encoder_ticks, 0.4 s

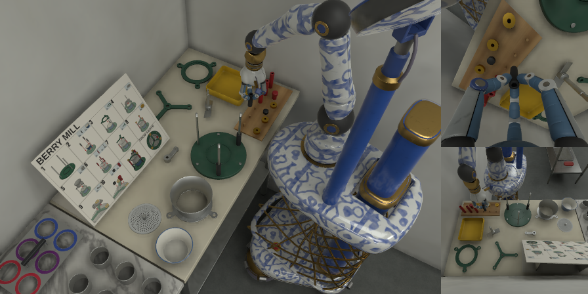R joints -18 10 -21 130 5 41 -26, 391 -8 111, 1 0 -100, 94 33 1, 11, tips 0 -14 147, 11 7 147, -12 7 146. Torso joints 556. Base. Camera -193 838 1222, 38 -44 -82, -75 -66 1
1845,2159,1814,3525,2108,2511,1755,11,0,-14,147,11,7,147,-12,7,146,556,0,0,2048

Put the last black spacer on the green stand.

1728,2127,1842,3435,2083,2634,2117,0,0,3,138,-8,-7,133,6,-4,134,556,0,0,2048
